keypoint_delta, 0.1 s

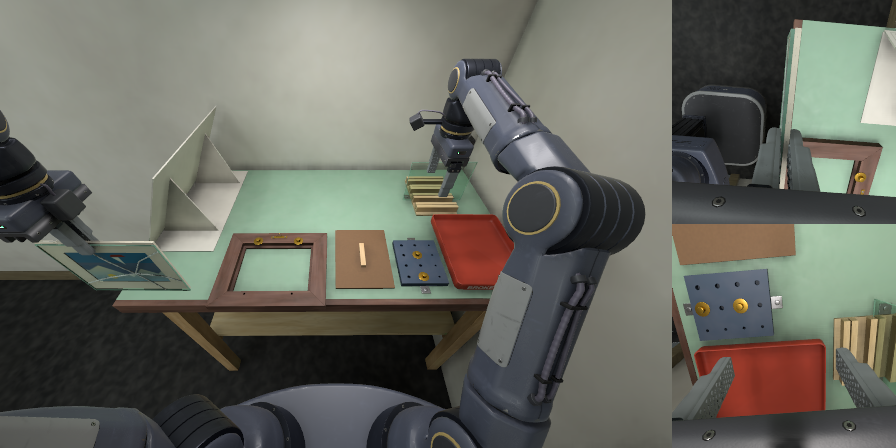R 255 368 510, 0 100 0, -1 0 100, 90. L -438 340 276, 0 100 0, 0 0 100, 6. Base. Head 0 46. Camera 1451, 0 72 69, 100 0 0

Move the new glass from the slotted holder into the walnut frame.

R500500500 L500499500501500494501500506 B548483500 E501500
